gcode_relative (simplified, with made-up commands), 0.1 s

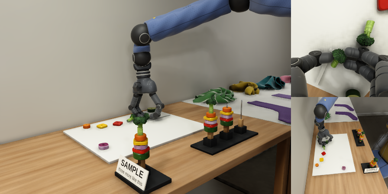R 872 -281 15, -10 5 -99, 99 2 -10, 21, tips 0 -24 158, 15 20 160, -15 20 160. Camera 291 642 349, 52 -82 -21, -85 -53 -4

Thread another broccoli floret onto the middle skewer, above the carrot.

G91 G1 X0.0 Y0.0 Z0.0 A0.0 B0.0 C0.0 S18.5
M100 (thumb) 0.0 -3.2 -0.2
M100 (index) 0.0 4.0 -0.8
M100 (middle) 0.0 -2.1 -0.1
